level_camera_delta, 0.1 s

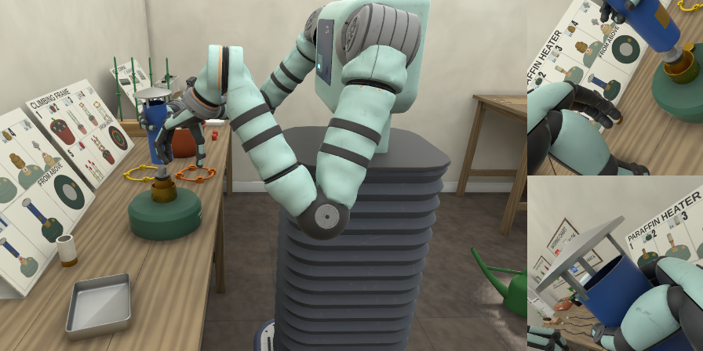R -231 223 811, 30 4 -95, -95 0 -30, 21, tips 14 23 102, 17 66 107, 3 47 105. L -150 259 678, 0 100 0, 95 0 -31, 54, tips 13 -6 105, 18 -74 106, 4 -73 105. Base. Camera 495, 1 39 92, 100 -2 0

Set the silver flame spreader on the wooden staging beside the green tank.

R499467523500510500485t501522493i500496500m502483492 L480503535500507500493t500496500i500504500m500504500 B500500500
